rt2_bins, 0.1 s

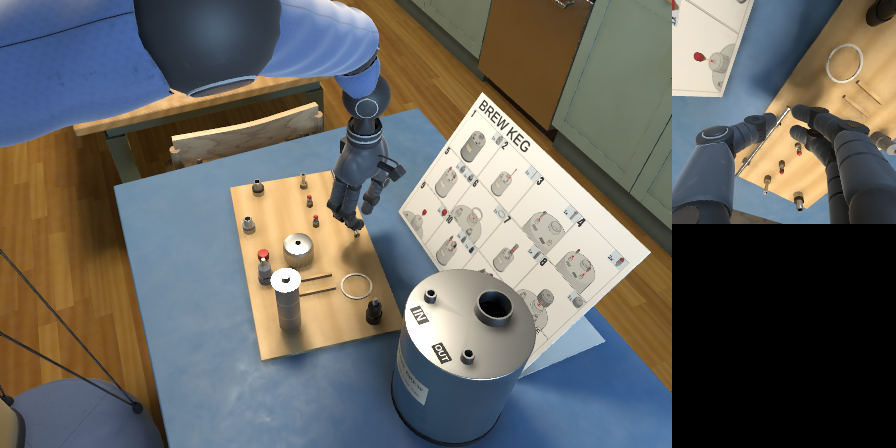R 842 56 85, 0 0 -100, -81 -58 0, 17, tips 0 -21 176, 15 19 178, -15 19 178. Base. Camera 651 -658 845, 13 67 -73, 98 -19 0

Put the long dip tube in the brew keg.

0 128 128 128 128 128 130 225 128 128 128 128 128 128 128 128 128 128 128 128
